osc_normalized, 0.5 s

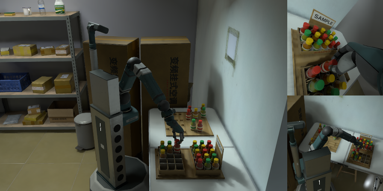R 61 -569 143, 0 -2 -100, -3 -100 2, 19, tips 15 30 124, 21 64 125, 4 64 125. Base. Camera -965 -1462 1063, 59 70 -41, 76 -65 -2

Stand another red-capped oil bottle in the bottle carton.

[0.001, -0.003, -0.246, 0.001, 0.005, -0.005, 0.92, 0.000, 0.000, 0.000, 0.000, 0.000, 0.000, 0.000, 0.000, 0.000, 0.000, 0.000, 0.000]
